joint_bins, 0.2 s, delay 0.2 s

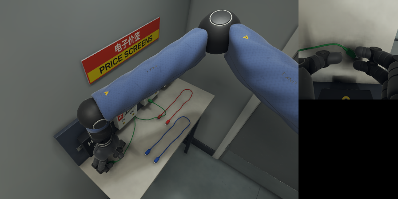R joints 102 21 -114 100 -68 8 74, 756 -32 852, 0 0 -100, -8 100 0, 21, tips 0 -22 159, 15 22 160, -15 21 160. Torso joints 660. Camera 428 76 1597, 46 -48 -75, -73 -69 0

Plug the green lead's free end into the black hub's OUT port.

129 127 124 129 131 127 98 36 128 128 128 128 128 128 128 128 128 128
